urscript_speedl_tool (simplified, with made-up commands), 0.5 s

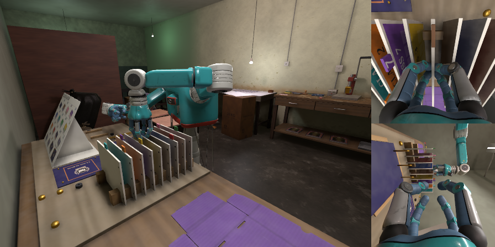R -356 244 943, 66 1 -75, -53 -70 -47, 28, tips 0 -21 123, 21 0 123, 0 21 123, -21 0 123. L -169 249 626, -1 100 0, 8 0 100, 4, tips 0 8 121, 9 0 122, 0 -9 122, -9 0 122. Base. Camera 410, 0 30 95, 100 1 0

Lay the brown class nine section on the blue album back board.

right: speedl(in_tool([0.000, 0.000, 0.000, 0.00, 0.00, 0.00]), a=5)
right: rq_move(198)
right: set_thumb([0.000, 0.000, 0.000])
right: set_index([0.000, 0.000, 0.000])
right: set_middle([0.000, 0.000, 0.000])
right: set_ring([0.000, 0.000, 0.000])
left: speedl(in_tool([0.043, 0.056, -0.143, 0.07, 0.07, 0.00]), a=5)
left: rq_move(255)
left: set_thumb([0.000, 0.000, 0.000])
left: set_index([0.000, 0.000, 0.000])
left: set_middle([0.000, 0.000, 0.000])
left: set_ring([0.000, 0.000, 0.000])
set_base([0.000, 0.000, 0.000])
